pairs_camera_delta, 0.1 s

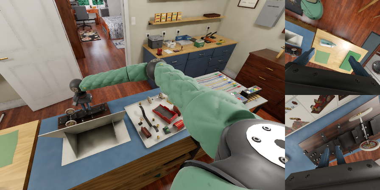R -407 98 914, -2 75 67, -98 10 -14, 20. L -762 164 7, 0 75 66, -83 37 -42, 110. Base. Head -34 41. Camera 789, 1 -75 -66

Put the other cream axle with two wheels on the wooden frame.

R: position x=+65 y=-16 z=+18 rotation rx=-0.1 ry=+6.8 rz=+5.9 | L: position x=-1 y=+1 z=+0 rotation rx=-0.1 ry=+0.0 rz=+0.0 | base forward=+0 left=+0 turn_left=+0.0
